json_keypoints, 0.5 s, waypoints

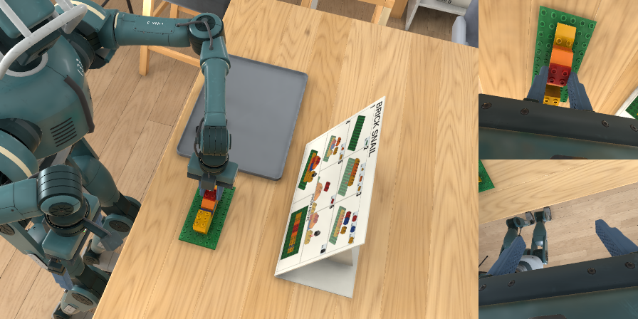R 325 -354 326, 0 0 -100, 0 -100 0, 110. L 465 -5 77, 0 -1 -100, 100 2 0, 31. Base. Camera 645 -718 1241, -10 58 -81, 96 28 8
{"right": {"points": [324.9, -354.1, 445.5, 324.9, -289.0, 325.6, 324.9, -419.0, 325.5]}, "left": {"points": [464.2, -3.8, 196.5, 489.9, -4.1, 76.6, 439.1, -5.0, 76.5]}, "base": [0.0, 0.0, 0.000]}

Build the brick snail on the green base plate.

{"right": {"points": [325.0, -354.1, 445.6, 325.0, -289.1, 325.6, 325.0, -419.1, 325.6]}, "left": {"points": [463.5, -3.8, 196.3, 495.7, -4.0, 76.4, 431.9, -5.2, 76.3]}, "base": [-0.2, 0.1, 0.000]}
